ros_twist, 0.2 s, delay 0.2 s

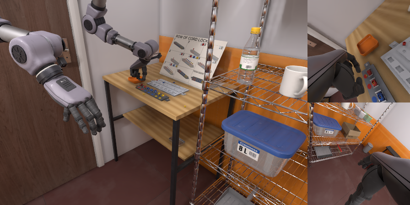R 167 -271 969, 0 0 -100, 100 0 0, 96, tips 15 -12 123, 26 105 124, 5 106 125, -16 106 122, -40 102 103. L 63 358 852, 4 -14 -99, 90 -43 10, 4, tips 15 -33 108, 22 -60 110, 5 -43 74, -11 -40 66, -27 -38 59. Base. Camera 524 -649 1273, -31 83 -45, 94 34 -1

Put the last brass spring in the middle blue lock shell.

right_twist: {linear: {x: 0.000, y: 0.000, z: 0.000}, angular: {x: 0.00, y: 0.00, z: 0.00}}
right_gripper: {position: 0.096}
right_thumb: {thumb_x: 0.000, thumb_y: 0.000, thumb_z: 0.000}
right_index: {index_x: 0.000, index_y: 0.000, index_z: 0.000}
right_middle: {middle_x: 0.000, middle_y: 0.000, middle_z: 0.000}
right_ring: {ring_x: 0.000, ring_y: 0.000, ring_z: 0.000}
right_little: {little_x: 0.000, little_y: 0.000, little_z: 0.000}
left_twist: {linear: {x: -0.008, y: 0.003, z: -0.025}, angular: {x: 0.17, y: 0.07, z: 0.19}}
left_gripper: {position: 0.004}
left_thumb: {thumb_x: 0.000, thumb_y: 0.000, thumb_z: 0.000}
left_index: {index_x: 0.000, index_y: 0.000, index_z: 0.000}
left_middle: {middle_x: 0.000, middle_y: 0.000, middle_z: 0.000}
left_ring: {ring_x: 0.000, ring_y: 0.000, ring_z: 0.000}
left_little: {little_x: 0.000, little_y: 0.000, little_z: 0.000}
cmd_vel: {linear: {x: 0.000, y: 0.000}, angular: {z: 0.00}}
